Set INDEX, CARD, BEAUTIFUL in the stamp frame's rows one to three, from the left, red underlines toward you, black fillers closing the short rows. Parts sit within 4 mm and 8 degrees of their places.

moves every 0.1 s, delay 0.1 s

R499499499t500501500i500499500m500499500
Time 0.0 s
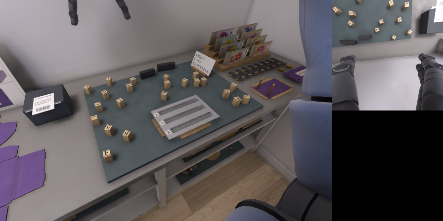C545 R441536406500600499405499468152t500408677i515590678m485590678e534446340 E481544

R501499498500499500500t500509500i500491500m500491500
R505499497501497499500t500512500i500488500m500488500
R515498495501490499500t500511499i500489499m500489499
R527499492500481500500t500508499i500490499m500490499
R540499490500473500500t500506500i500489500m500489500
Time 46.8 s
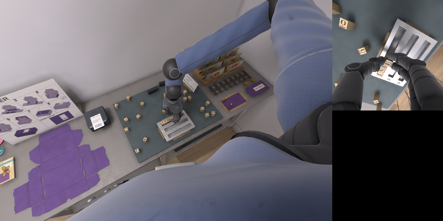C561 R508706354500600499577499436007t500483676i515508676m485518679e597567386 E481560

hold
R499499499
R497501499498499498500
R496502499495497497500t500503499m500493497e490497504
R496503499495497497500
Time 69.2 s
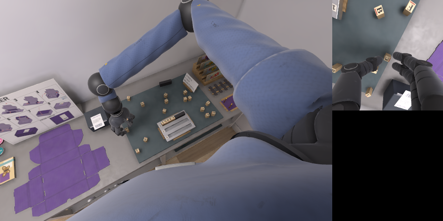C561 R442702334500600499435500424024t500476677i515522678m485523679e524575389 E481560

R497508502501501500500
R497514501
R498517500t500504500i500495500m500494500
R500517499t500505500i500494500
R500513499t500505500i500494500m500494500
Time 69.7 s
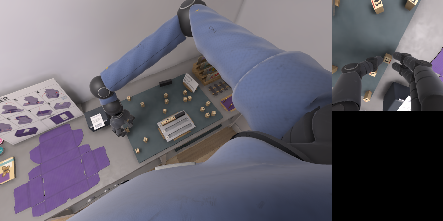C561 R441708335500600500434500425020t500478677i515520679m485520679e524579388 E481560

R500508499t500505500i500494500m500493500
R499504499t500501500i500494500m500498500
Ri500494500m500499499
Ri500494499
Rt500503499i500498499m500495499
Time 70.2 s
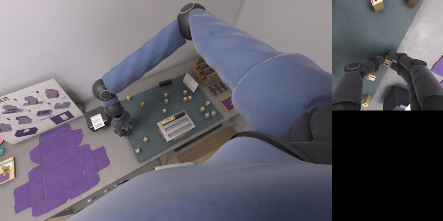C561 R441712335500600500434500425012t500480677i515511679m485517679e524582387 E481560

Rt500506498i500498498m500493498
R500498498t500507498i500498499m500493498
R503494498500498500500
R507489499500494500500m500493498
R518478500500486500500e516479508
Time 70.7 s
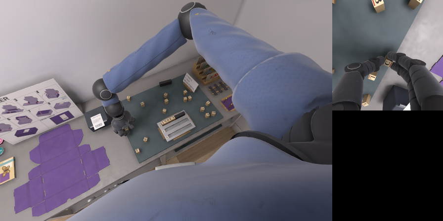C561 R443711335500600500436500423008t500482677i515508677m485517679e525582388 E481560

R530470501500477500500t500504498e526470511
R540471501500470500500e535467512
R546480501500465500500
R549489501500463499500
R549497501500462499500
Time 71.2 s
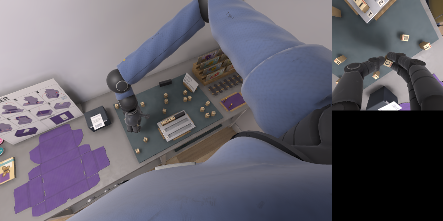C561 R462698336499600501482500402008t500482676i515507677m485517679e539568393 E481560

R548499501500462499500e545488503
R548500501500463499500e546487502
R548501501501463500500e549490499
R547503501501464500500e550495496
R543509501500467499500e547500495
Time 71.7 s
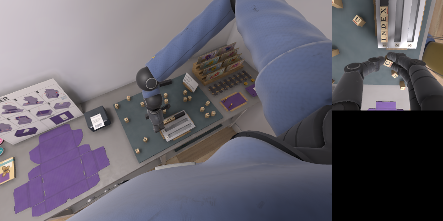C561 R488699337498600501549502413008t500482676i515507677m485517679e562561394 E481560

R535516500500472499500e545514492
R522515500500482499500e536520492
R511509500500491500500e526517492
R503504499e514508496
R500500499501499500500e507503498
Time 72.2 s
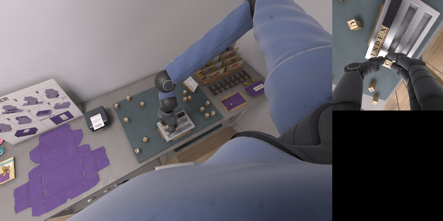C561 R501706338498600500577501436008t500482676i515507677m485517679e581567390 E481560

hold
hold
hold
R498501499497498498500
R497503499494497497500
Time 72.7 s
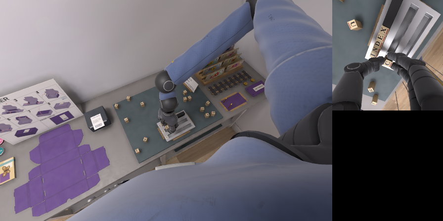C561 R501706338499600500578501437008t500482676i515507677m485517679e582568390 E481560

R496504499494497497500
R498505499
R499504498
R499504498500500500500
R498503498t500504499m500492497
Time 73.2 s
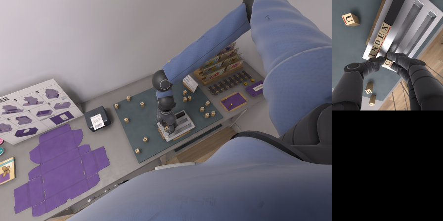C561 R500709337502600493580494440008t500482676i515507677m485517679e580569390 E481560

hold
hold
hold
Rt500502499m500496498
Rt500501500m500499500
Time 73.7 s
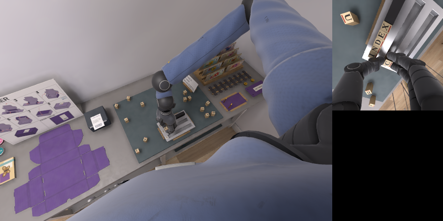C561 R500710337502600493580494440008t500482677i515507677m485517679e579570390 E481560

Rt500499500i500502500m500501500
Rt500497500i500503500m500503500
Rt500496500i500505500m500504500
Rt500494500i500509500m500505499
Rt500493500i500510501m500502499
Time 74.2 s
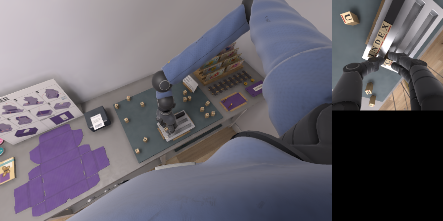C561 R500710337502600493580494440013t500480676i515511677m485521679e579570390 E481560

Ri500508501
Rt500494501i500505501m500499500
R499498500t500494502m500499500
R499495500
R500492500
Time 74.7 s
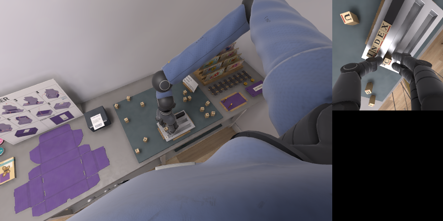C561 R500709337502600493580494440022t500476676i515520678m485522679e579570390 E481560

R503486502500503500500t500493501i500502500m500501500
R508477505501509499500
R517476509501518499500t500497500
R526485513501527499500t500505499e541487490
R533493517502533498500t500507499e549490488
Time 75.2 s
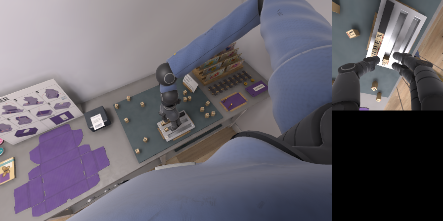C561 R506700341502600494567495426030t500469677i515522678m485522679e587564389 E481560

R536497519502536498500e549495483
R536498521502537498500t500503500e552495481
R537499521502537499500e552496477
R536499520502537499500e551496476
R537499520502538499500e549496474
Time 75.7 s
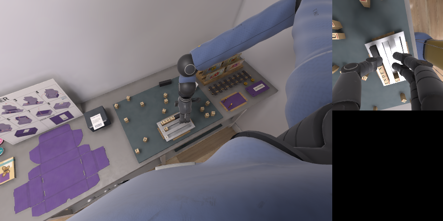C561 R525699352501600496504496400024t500476677i515522678m485522679e612560380 E481560

R536498520502537499500e546497473
R536499520501537499500e543496473
R537499520501538499500e541496472
R537499520502537499500e539498471
R535500519502535500500e536498471
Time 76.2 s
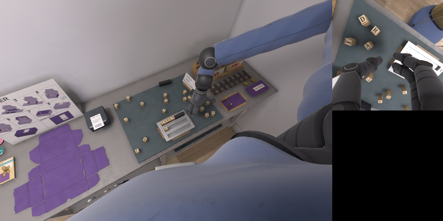C561 R545699364500600498438498422024t500476677i515522678m485522679e636558366 E481560

R530502516502531500500
R523503512501524500500
R513505507501514499500
R505504503501506499500
hold
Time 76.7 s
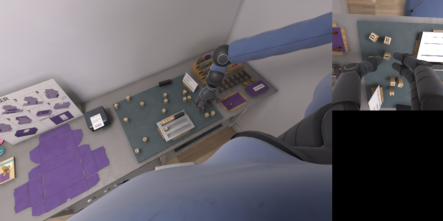C561 R558702371500600500411500455024t500476677i515522678m485522679e648558356 E481560

hold
hold
hold
R500503498
R500508498500501500500
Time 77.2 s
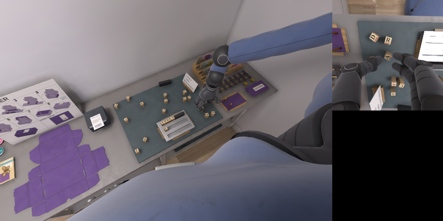C561 R558702371500600500410500456024t500476677i515522678m485522679e648558356 E481560

R500513498
R500515498t500504500i500496500m500495499
R499515498t500505500i500495500m500494499
R499512499t500505500i500495500m500494500e498504502
R499507498t500505500i500495500m500495500
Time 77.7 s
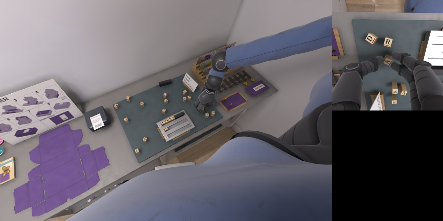C561 R558710371500600500410500457016t500480677i515519678m485518678e646562357 E481560

R499503498t500499500i500495500m500501500
Rt500499500i500495500
R500499499i500495500
Ri500495500
Ri500495500
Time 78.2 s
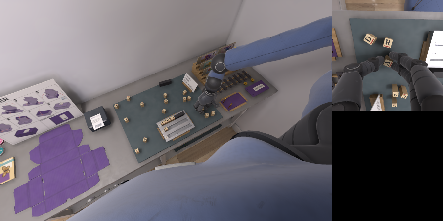C561 R558712371500600500410500457013t500480677i515512678m485519678e645563358 E481560

Rt500502500i500499500m500499500
Rt500505498i500498499m500496499
Rt500506498i500498499m500495499
hold
Ri500498499m500495498
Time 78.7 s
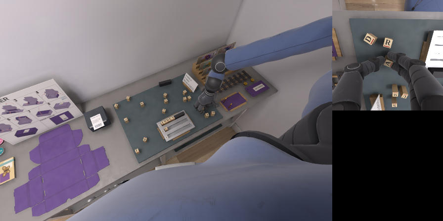C561 R558712371500600500410500457008t500482676i515508677m485518678e645563358 E481560

R499498499m500494498
R497495498500498500500
R494489496500494500500
R486478491500486500500
R477470486499476500500
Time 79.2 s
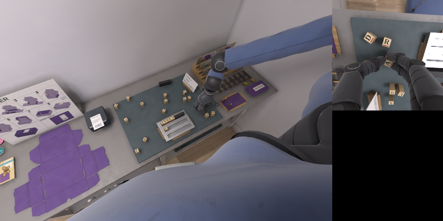C561 R555707369500600500415500447007t500483676i515507677m485518678e645561358 E481560

R470472482499468499500e482490517
R464479480499463499500e470491525
R462488478498460499500e465497527
R462496478498460500500e464502525
R462499478498460500500e461502526
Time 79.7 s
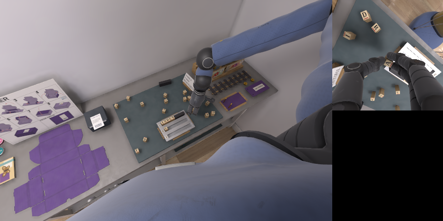C561 R539698360501600498461499408007t500483676i515507677m485518678e633558368 E481560

R463499478498460500500e458503525
R462498477498460500500e457506523
R462499477498460501500e457504521
R462500478498461501500
R463503478498461501500
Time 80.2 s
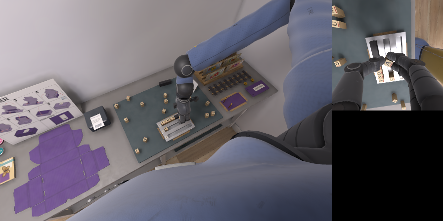C561 R517699347502600496541495409007t500483676i515507677m485518678e602560385 E481560

R467510480498465501500
R472516483498470501500e463513510
R481514488499480501500
R490509493500489501500
R496504497
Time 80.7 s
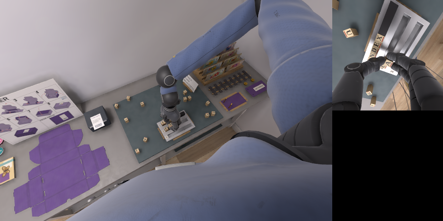C561 R506705340503600495578494437007t500483676i515507677m485518678e585565390 E481560

hold
hold
R499498499500500500500
R498500499
R497503499
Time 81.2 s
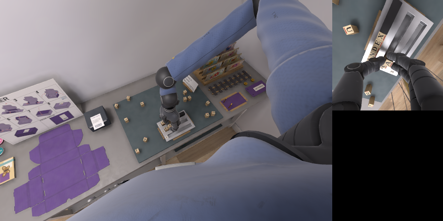C561 R505706340503600495579494439007t500483676i515507677m485518678e584566390 E481560

R497504499
R498504499
R499504498
R499504498
R498502498
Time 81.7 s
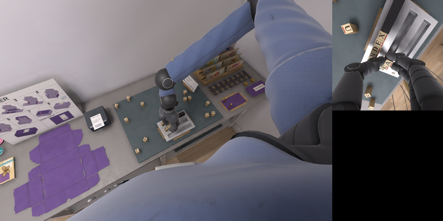C561 R504708340503600495579494439007t500483676i515507677m485518678e583568390 E481560

hold
R499499499
hold
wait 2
Rt500501500m500497499
Rt500501500m500499500
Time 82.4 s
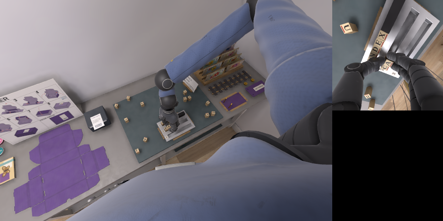C561 R504709340503600495579495439007t500482676i515507677m485518678e583569390 E481560

Rt500499500i500502500m500502500
Rt500497500i500503500m500503500
Rt500496500i500505500m500504500
Rt500495500
Rt500495500i500503500m500501500
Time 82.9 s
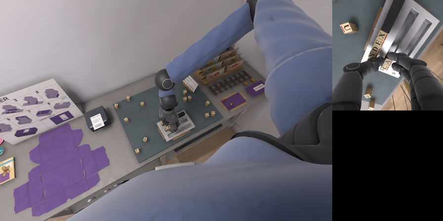C561 R504709340503600495579495439013t500481676i515510677m485522679e583569390 E481560

Rm500499499
Rt500495501
Rm500499500
R499499499t500495501
hold
R499496499
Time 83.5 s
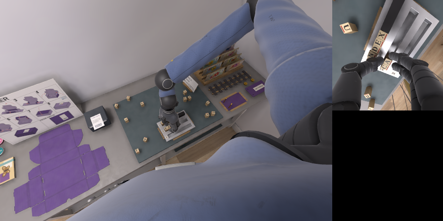C561 R504709340503600495579495439016t500478675i515512677m485522678e583569390 E481560

R499491499t500495502
R501484500500504500500t500493502i500509501m500501500
R506477501500511500500t500493502i500510501
R513477503501520499500t500500501e522484496
R518485505502530498500t500504500e527488495
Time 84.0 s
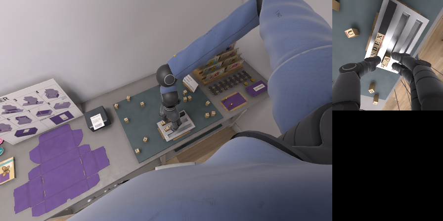C561 R506701340502600495571495430028t500471677i515520678m485522678e586565389 E481560

R521494506501536498500t500505499e533496491
R523498507501539499500e537500487
R524499507502540499500
R524499507502540498500
R523499507502540498500i500501500
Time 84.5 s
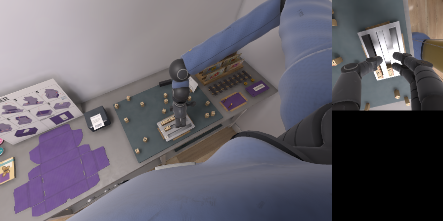C561 R518699345502600496510496401024t500476677i515522678m485523678e602562385 E481560

R523499507502541499500e536499484
R524499507501540499500e536497483
R524499507501540499500e535498482
R524499507501540499500e535498481
R523499507502539499500
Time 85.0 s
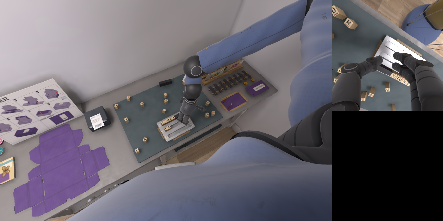C561 R531699349501600497438498421024t500476677i515523678m485523678e620562376 E481560

R523499507502540499500
R524499506501540499500
R524498507501540500500e533496477
R524498508501541500500e529496477
R523499508501540500500e527498477
